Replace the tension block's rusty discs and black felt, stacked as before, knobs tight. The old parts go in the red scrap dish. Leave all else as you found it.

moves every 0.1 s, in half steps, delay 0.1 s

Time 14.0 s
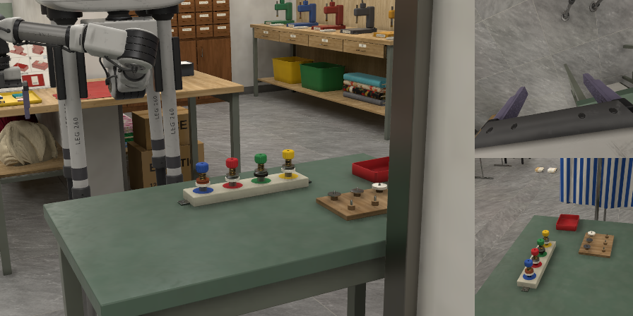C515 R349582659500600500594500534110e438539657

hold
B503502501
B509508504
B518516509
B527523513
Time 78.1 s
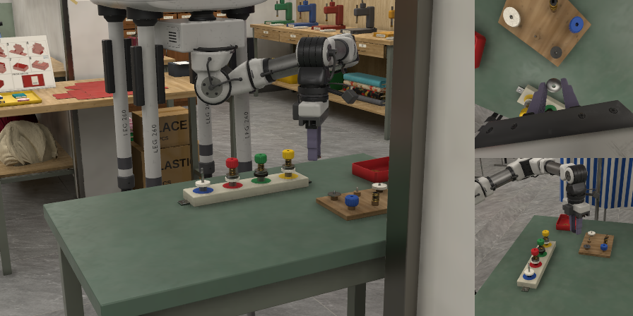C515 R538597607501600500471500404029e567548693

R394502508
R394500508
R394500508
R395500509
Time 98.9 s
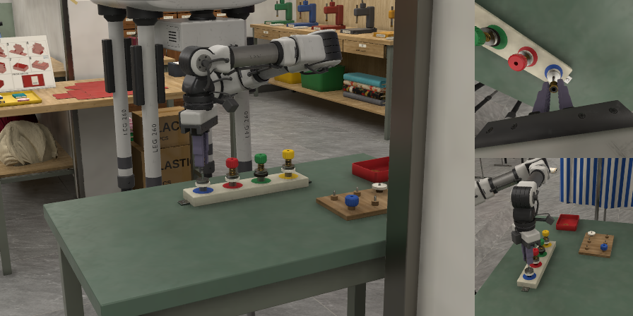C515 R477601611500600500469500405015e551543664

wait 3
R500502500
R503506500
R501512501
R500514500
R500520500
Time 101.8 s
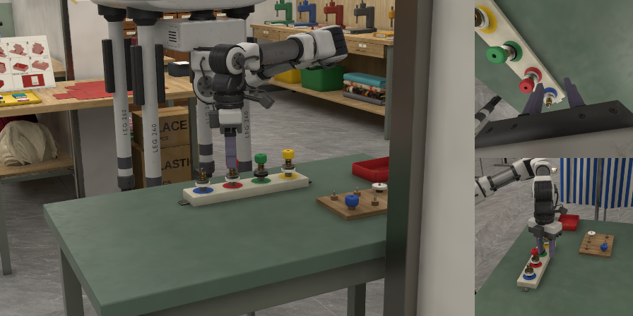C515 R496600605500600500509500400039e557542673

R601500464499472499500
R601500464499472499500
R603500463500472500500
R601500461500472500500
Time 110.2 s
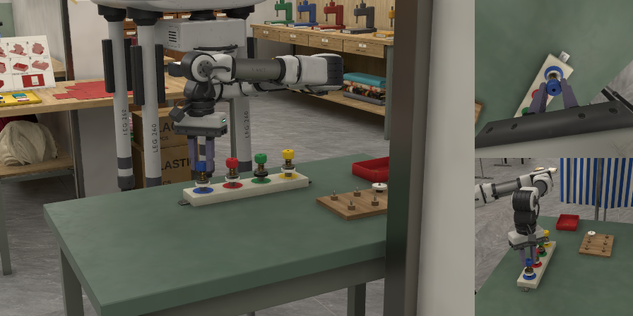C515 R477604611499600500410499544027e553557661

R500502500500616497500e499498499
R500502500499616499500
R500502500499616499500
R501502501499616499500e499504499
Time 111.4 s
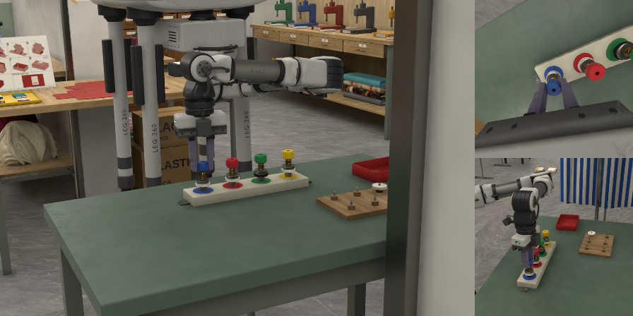C515 R477604611500600500599500517027e553558660

R500502500500568500509
R500502500499526499500
hold
R500500500500492500500
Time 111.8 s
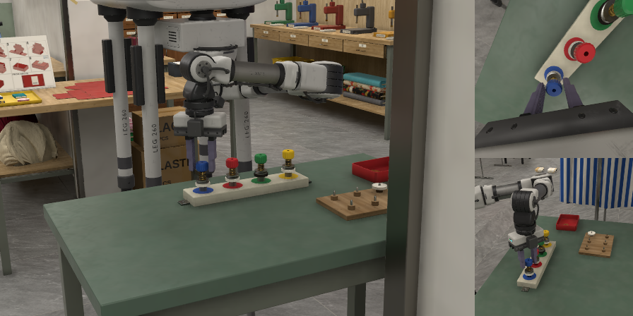C515 R477604612500600500597500475036e553561659

R500500500500452500500
R500500500499410501500
R500500500499390501500
R500500500500386500500
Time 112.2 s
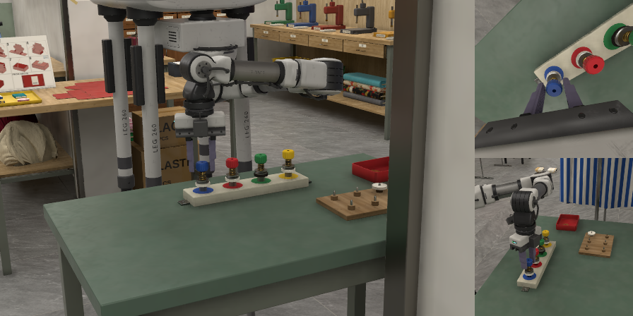C515 R477604612500600500598500519036e553559660

R500500500501386501500
R500500500500386503500
R501500501500386500500
R500500500500386500500
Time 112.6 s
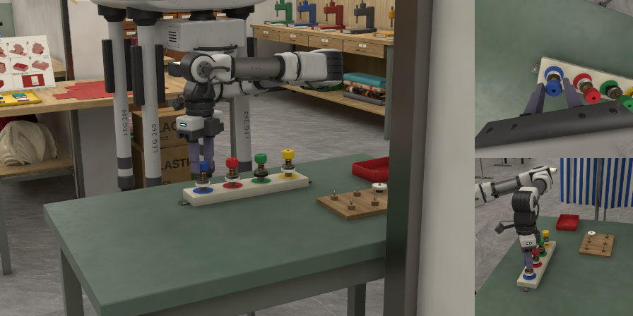C515 R477604612500600500552500585036e553554661

R500498500500384500500
R501498499499384501500
R500500500499386501500
R500500500500386500500
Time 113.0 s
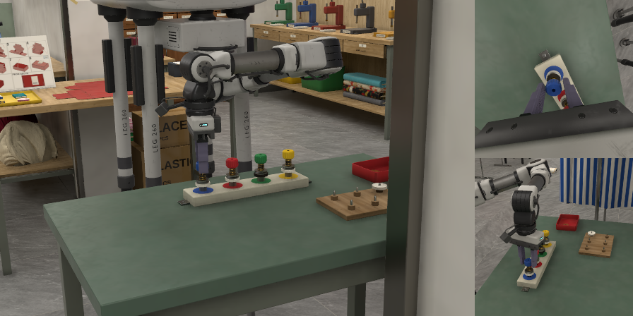C515 R477604612500600500471500596036e552547663

R500500500500386500500
R500500500499386501500e500494503
R500500500499386501500e500502500
R500500500500386503500e500496503
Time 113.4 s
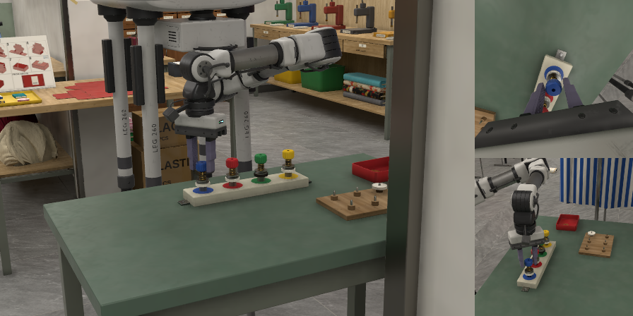C515 R477604612500600500410500543036e551542664

R500500500500386500500e500500500
R500500500500386500500e500498500
R500500500500386500500e503510497
R500500500500386500500e500500500
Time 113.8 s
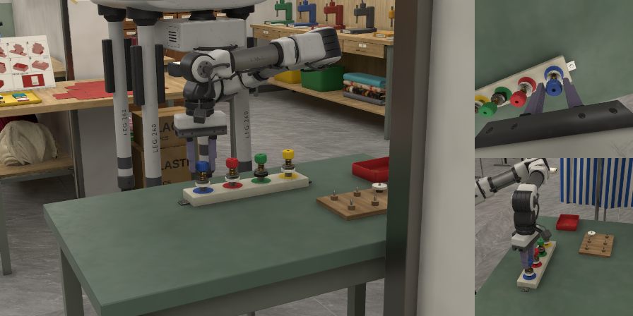C515 R477604612500600500408500462036e551541664

R500500500499386501500e497492503
R500500500499384501500e500502500
R500500500500384500500
R500500500501394501500e493478504
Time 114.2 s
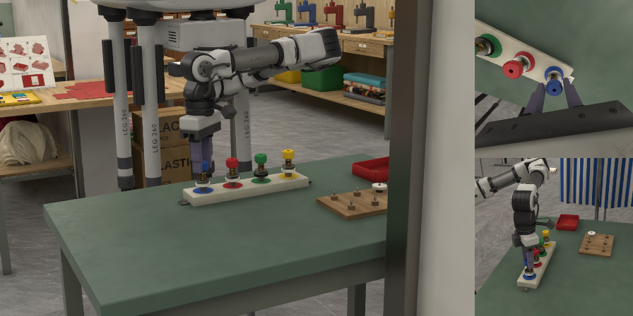C515 R477604612500600500467500406036e551542665

R500500500500432500500
hold
hold
R499500499500500500480
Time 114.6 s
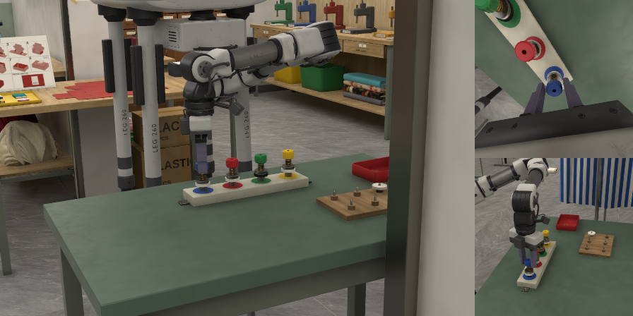C515 R477604612500600500507500400036e550538665

hold
hold
hold
hold
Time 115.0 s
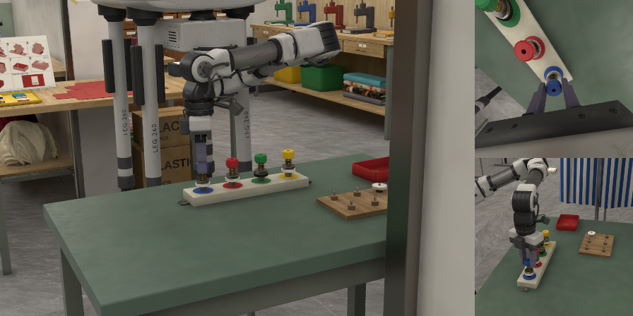C515 R477604611500600500508500400027e550538665

hold
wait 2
R500500500500548500500
R500500500500594500500e510534493
R500500500500612500500
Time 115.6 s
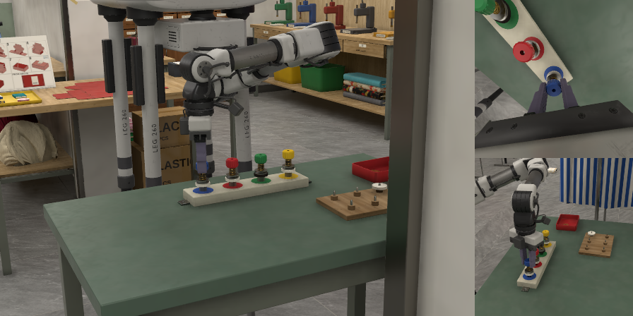C515 R477604611500600500495500400026e550539665

R500500500500614500500
R500500500500614500500
R500500500500614500500e506536492
R500500500500614500500
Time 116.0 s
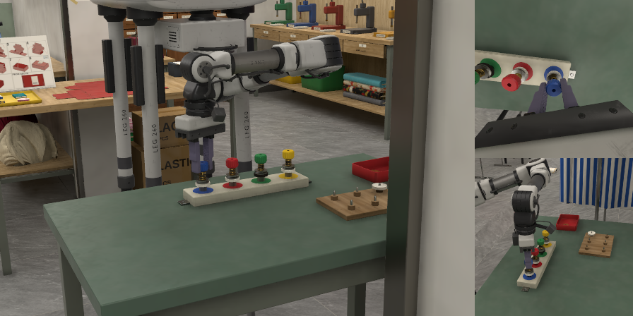C515 R477604612500600500423500436026e552547663

R500500500500614500500
R500500500499614499500
R500500500499616499500e500530492
R500500500500616497500
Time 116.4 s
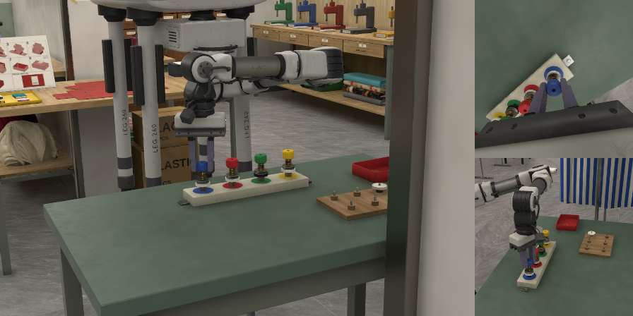C515 R477604612499600500401499514026e553553662

R500500500500614497500
R500500500499614499500
R500500500499614499500e497504497
R500500500499614499500e499488501
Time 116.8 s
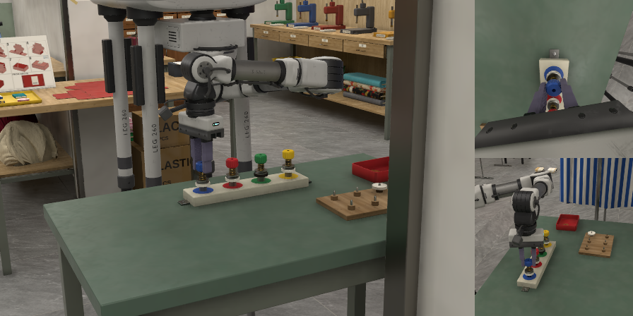C515 R477604612499600500445499583026e553559660

R500500500499614499500
R500500500499616499500
R500500500499616499500e499502499
R500500500499614499500e500486503
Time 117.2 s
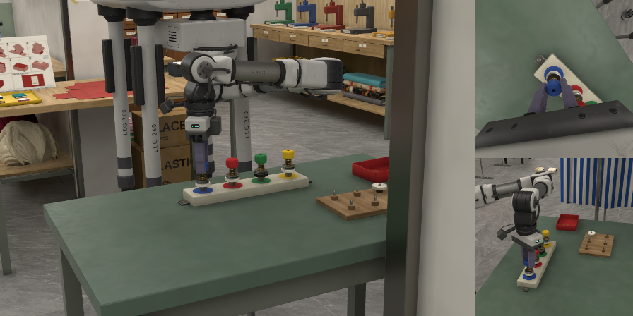C515 R477605611500600501525499597026e553560660

R500500500499614499500
R500500500499614499500
R500500500499616499500e501498501
R500500500499616499500e501486504
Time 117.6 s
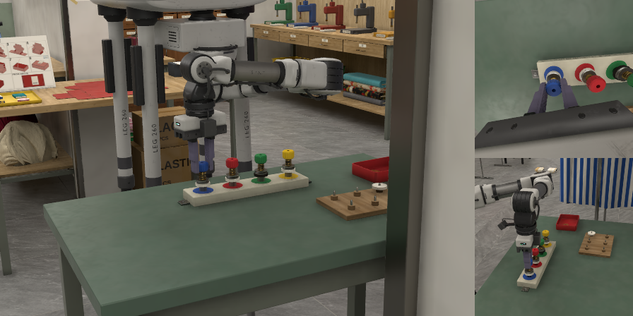C515 R477605611500600501589500546026e553560660

R500500500499606499510
R500500500500568500500
hold
hold
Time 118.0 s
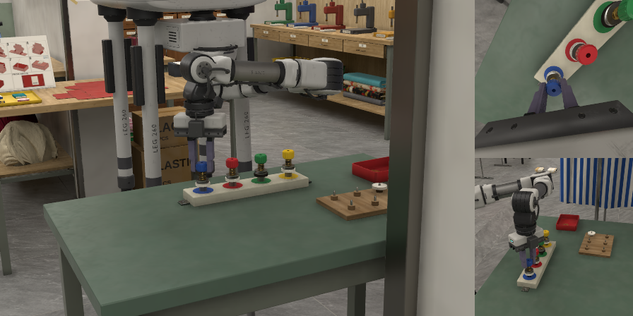C515 R477605611500600500597500478026e553559660

hold
hold
R500500500500492500500
R500500500500454500500
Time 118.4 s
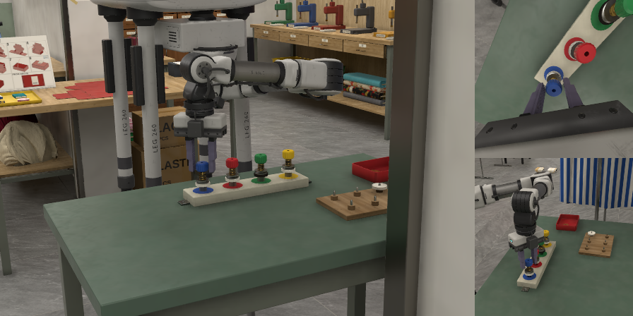C515 R477605611500600500597500476036e553559660

R500500500500412500500
R501500501500390500500
R501500501499386501500
R500498500499386501500
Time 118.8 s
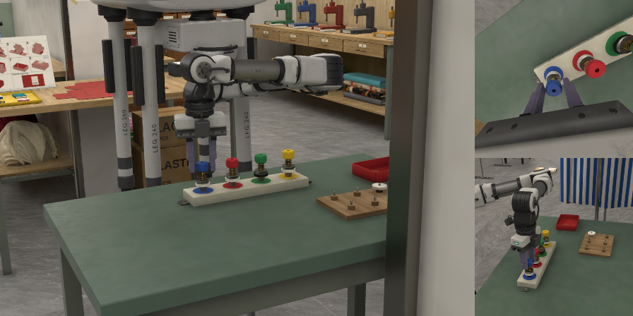C515 R477605612500600500596499529036e553556661

R500500500500386500500
R500500500500386500500
R500500500499386501500
R500500500499386501500
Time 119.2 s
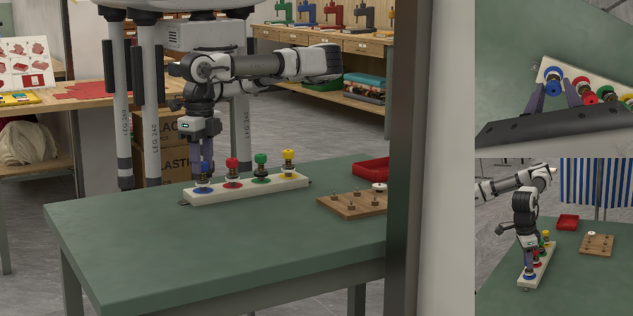C515 R477605612501600500543500590036e552550662

R500500500501386501500
R500500500501384501500
R500500500500384500500e496472507
R500498500499386501500e500496503
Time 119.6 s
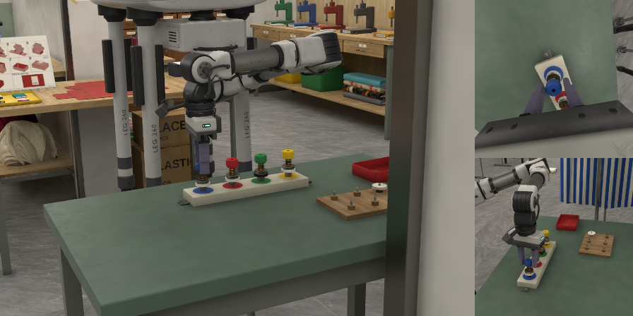C515 R477605612500600501461499592036e551543664

R499500501499386501500
R500500500500386500500e500502500
R500498500500386500500e500506497
R499500499500386500500e503502500
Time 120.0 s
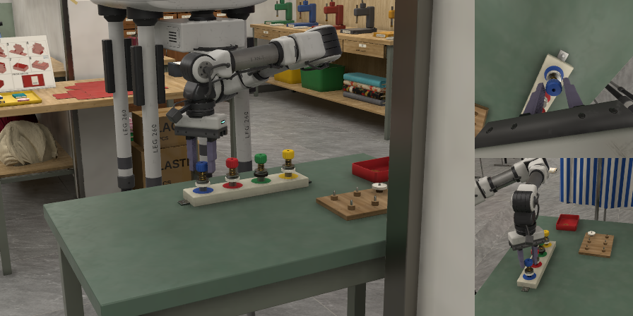C515 R477604612500600500406500533036e551541665

R500500500500386500500e501504499
R500500500499386501500
R500502500499386501500e501500501
R500500500500386500500e501504499
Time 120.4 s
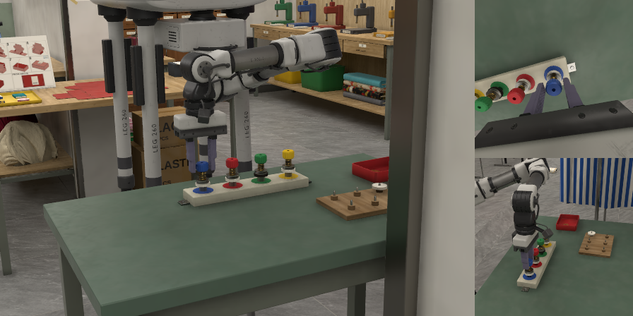C515 R477605612500600500412500452036e551541665

R500500500501386501500e499502499
R500500500500386500500e500506497
R500500500500392500500
R500500500500432500500
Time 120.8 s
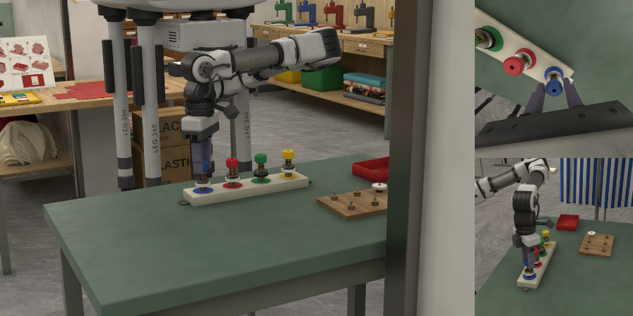C515 R477605612500600500477500403036e551542664

R500500500500474500500
hold
R500500500500500500480
hold
